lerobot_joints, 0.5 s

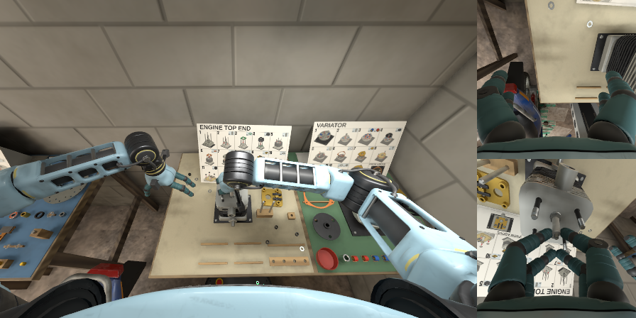R joints 58 19 -78 115 -137 94 160, 404 30 1027, 33 13 -93, -30 95 3, 9, tips 18 -12 131, 19 12 131, -19 6 128, -19 -7 129. L joints 70 66 -86 120 -104 82 -35, 398 246 1004, -1 0 -100, 0 -100 0, 112, tips 19 77 124, 19 -77 124, -19 -77 124, -19 77 125. Torso joints 833. Base. Head 0 52. Camera 130 2 1526, 62 0 -79, 0 -100 0
{"right_j1.pos": 57.7, "right_j2.pos": 19.3, "right_j3.pos": -78.3, "right_j4.pos": 115.0, "right_j5.pos": -137.3, "right_j6.pos": 93.6, "right_j7.pos": 159.8, "right_grip.pos": 8, "right_thumb_x.pos": 18.1, "right_thumb_y.pos": -12.3, "right_thumb_z.pos": 130.9, "right_index_x.pos": 18.6, "right_index_y.pos": 12.4, "right_index_z.pos": 131.1, "right_middle_x.pos": -18.6, "right_middle_y.pos": 5.9, "right_middle_z.pos": 128.5, "right_ring_x.pos": -18.6, "right_ring_y.pos": -7.0, "right_ring_z.pos": 128.5, "left_j1.pos": 70.1, "left_j2.pos": 65.5, "left_j3.pos": -85.9, "left_j4.pos": 119.7, "left_j5.pos": -103.9, "left_j6.pos": 82.2, "left_j7.pos": -35.4, "left_grip.pos": 100, "left_thumb_x.pos": 18.7, "left_thumb_y.pos": 77.1, "left_thumb_z.pos": 124.4, "left_index_x.pos": 18.6, "left_index_y.pos": -76.8, "left_index_z.pos": 124.3, "left_middle_x.pos": -18.6, "left_middle_y.pos": -77.1, "left_middle_z.pos": 124.4, "left_ring_x.pos": -18.6, "left_ring_y.pos": 77.1, "left_ring_z.pos": 124.5, "t1.pos": 832.5, "forward.pos": 0.0, "left.pos": 0.0, "turn_left.pos": 0.0, "pan.pos": -0.1, "tilt.pos": 51.6}

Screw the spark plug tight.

{"right_j1.pos": 63.3, "right_j2.pos": 25.7, "right_j3.pos": -78.1, "right_j4.pos": 108.1, "right_j5.pos": -108.0, "right_j6.pos": 76.5, "right_j7.pos": 80.9, "right_grip.pos": 14, "right_thumb_x.pos": 18.1, "right_thumb_y.pos": -15.3, "right_thumb_z.pos": 131.0, "right_index_x.pos": 18.6, "right_index_y.pos": 16.5, "right_index_z.pos": 131.1, "right_middle_x.pos": -18.6, "right_middle_y.pos": 13.8, "right_middle_z.pos": 129.4, "right_ring_x.pos": -18.6, "right_ring_y.pos": -13.4, "right_ring_z.pos": 129.5, "left_j1.pos": 70.1, "left_j2.pos": 65.5, "left_j3.pos": -85.8, "left_j4.pos": 119.6, "left_j5.pos": -103.9, "left_j6.pos": 82.3, "left_j7.pos": -35.5, "left_grip.pos": 100, "left_thumb_x.pos": 18.6, "left_thumb_y.pos": 77.8, "left_thumb_z.pos": 123.8, "left_index_x.pos": 18.6, "left_index_y.pos": -76.8, "left_index_z.pos": 124.3, "left_middle_x.pos": -18.6, "left_middle_y.pos": -77.1, "left_middle_z.pos": 124.2, "left_ring_x.pos": -18.6, "left_ring_y.pos": 77.2, "left_ring_z.pos": 124.4, "t1.pos": 832.3, "forward.pos": 0.1, "left.pos": 0.0, "turn_left.pos": 0.0, "pan.pos": 0.0, "tilt.pos": 51.6}
